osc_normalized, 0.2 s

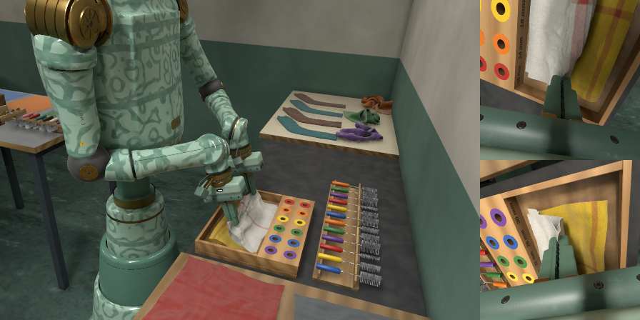R 333 -74 76, 31 -3 -95, -94 9 -32, 2. L 349 102 73, 31 -3 -95, -95 9 -31, 2. Base. Camera 501 -864 646, -18 88 -43, 97 22 5

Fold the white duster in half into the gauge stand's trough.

[-0.066, 0.007, -0.058, -0.003, -0.045, 0.000, 1.00, -0.069, 0.010, -0.062, -0.004, -0.055, 0.000, 1.00, 0.000, 0.000, 0.000]
